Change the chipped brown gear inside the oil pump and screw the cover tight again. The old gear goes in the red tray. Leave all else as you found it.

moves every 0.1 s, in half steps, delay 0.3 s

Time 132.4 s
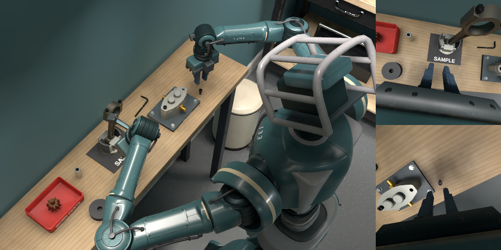C554 R528811522499600499574501567024e603758532 L466796440465588531566500576022e471758350

R500500500
hold
R498502500
R498510500
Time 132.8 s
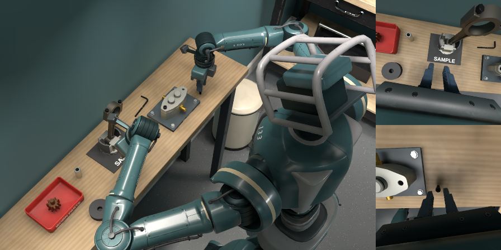C554 R529819523499600499540501592024e604761532 L466796440465588531566500576022e471758350

R500520498
R500524498
R498522500
R500514500
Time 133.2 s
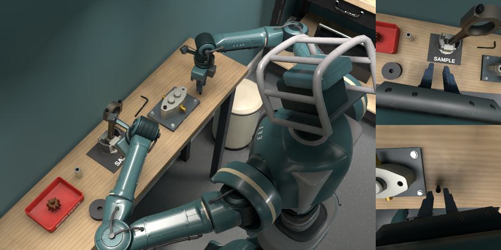C554 R529821523499600499540501592024e604762531 L466796440465588531566500576022e471758350

R500508500
hold
hold
R500500500500500500476
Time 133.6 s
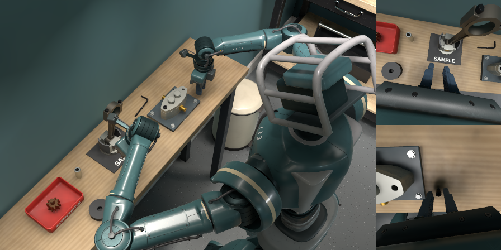C554 R529824523499600499540501592024e603763531 L466796440465588531566500576022e471758350

hold
hold
hold
R500502500
hold
